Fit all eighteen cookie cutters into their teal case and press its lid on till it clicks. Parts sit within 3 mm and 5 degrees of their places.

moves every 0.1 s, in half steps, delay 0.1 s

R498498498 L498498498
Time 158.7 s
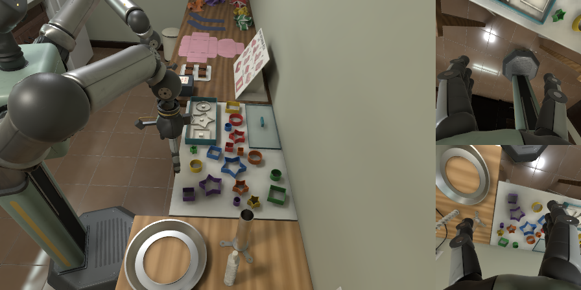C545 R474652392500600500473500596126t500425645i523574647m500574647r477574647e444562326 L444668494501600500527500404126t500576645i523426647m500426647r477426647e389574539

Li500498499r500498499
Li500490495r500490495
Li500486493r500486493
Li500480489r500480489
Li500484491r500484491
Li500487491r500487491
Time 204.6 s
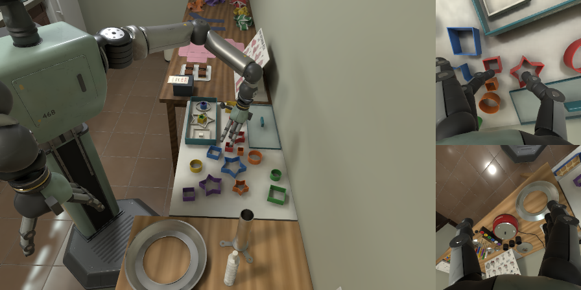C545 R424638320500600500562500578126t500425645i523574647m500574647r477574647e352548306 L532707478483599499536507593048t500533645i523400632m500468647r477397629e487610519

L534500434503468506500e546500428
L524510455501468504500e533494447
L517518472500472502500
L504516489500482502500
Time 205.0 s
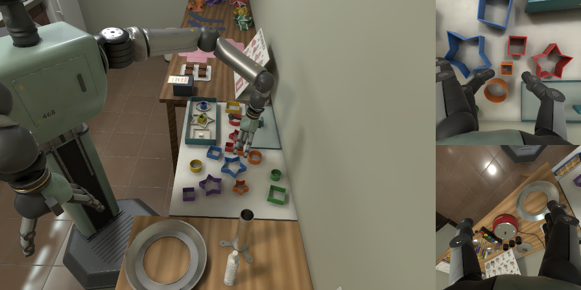C545 R424638320500600500562500578126t500425645i523574647m500574647r477574647e352548306 L539709465480598496512506599048t500533645i523400632m500468647r477397629e496610505

L499504496
hold
hold
L494512499500500498500t500498500i500497497m500503500
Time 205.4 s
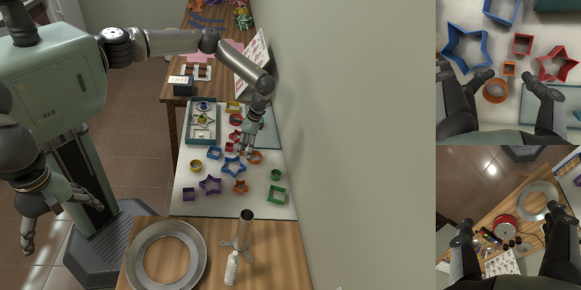C545 R424638320500600500562500578126t500425645i523574647m500574647r477574647e352548306 L540710464479598495507506600048t500533645i523400632m500468647r477397629e497611503

L494528499499500496500t500495500m500506500
L496534501
L496532501t500495500m500506500
L498520498t500495500m500506500
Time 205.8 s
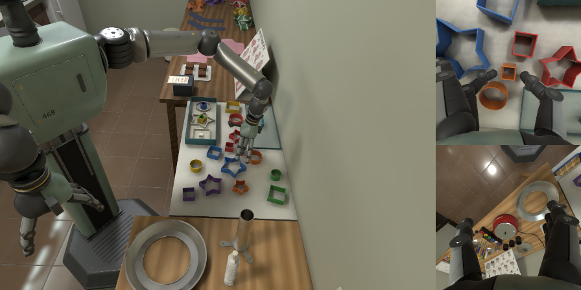C545 R424638320500600500562500578126t500425645i523574647m500574647r477574647e352548306 L539716464481598495507507600040t500530645i523401632m500473647r477397629e497613503

Lt500495500m500506500
Lt500495500m500506500
Lt500495500m500506500
Lt500495500m500506500
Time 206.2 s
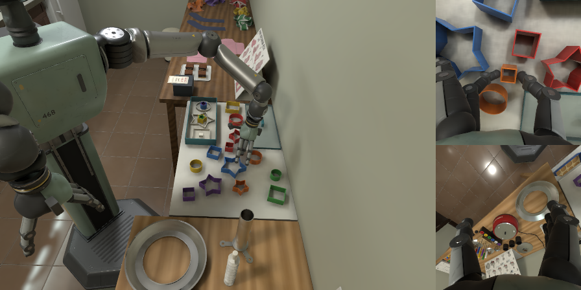C545 R424638320500600500562500578126t500425645i523574647m500574647r477574647e352548306 L539718464481598495507507600028t500525645i523401632m500479647r477397629e498614502

Lt500498500m500503500
Lt500497499i500497498m500505498r500502502
L496492501i500499499r500505504
L496468501t500496499i500501500m500507498r500506505
L496442501i500502502
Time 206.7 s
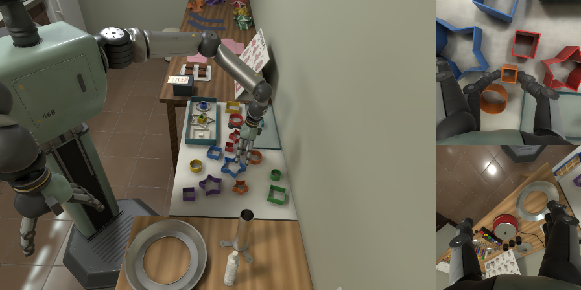C545 R424638320500600500562500578126t500425645i523574647m500574647r477574647e352548306 L539718464481598495507507600025t500523645i523400632m500481647r477399630e497614502

L493426503i500505504r500505504
L486426511e490462522
L468452524500498500500i500501501m500506498r500504503
L450482538500496500500
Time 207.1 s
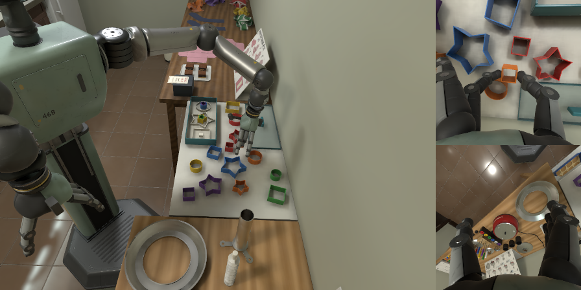C545 R424638320500600500562500578126t500425645i523574647m500574647r477574647e352548306 L538704465481598495507507600024t500523645i523405636m500481647r477405635e495608507

L436498547500496502500
L427500546500496502500
L421500543
L416498542500498500500
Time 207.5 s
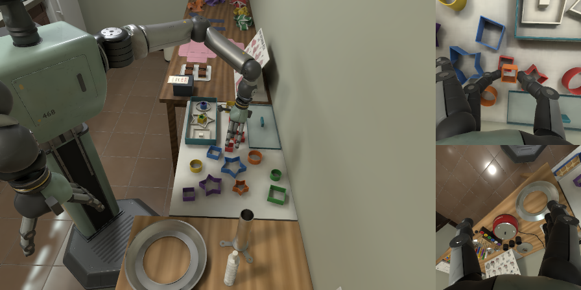C545 R424638321500600500562500578126t500425645i523574647m500574647r477574647e352548306 L525702474481598494504507600024t500523645i523403634m500482647r477407637e486607521

L410496541500496500500
L406498540
L409500535500498500500
L418502530500496502500
